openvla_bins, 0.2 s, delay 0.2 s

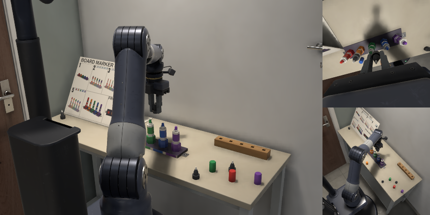R -22 7 1445, 4 93 36, 80 19 -58, 23. Base. Camera 693, -3 -93 -37

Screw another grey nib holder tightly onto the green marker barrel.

123 138 133 127 113 123 1 128 128 128
